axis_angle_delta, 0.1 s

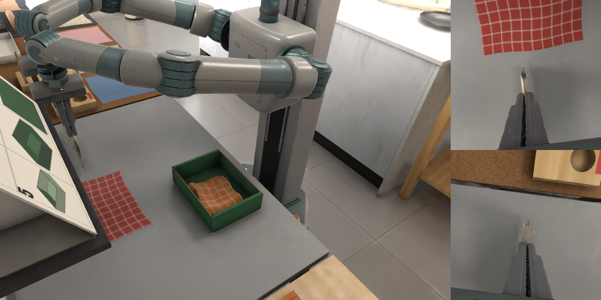R 724 -231 921, 0 1 -100, -100 2 0, 2. L 727 -53 920, -1 0 -100, 100 -2 -1, 2. Base. Camera 826 875 1549, -45 -63 -64, -83 55 4

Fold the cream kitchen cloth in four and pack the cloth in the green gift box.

right position: 0.0 0.0 0.0; gripper: 0.0
left position: 0.0 0.0 0.0; gripper: 0.0
base: 0.0 0.0 0.0
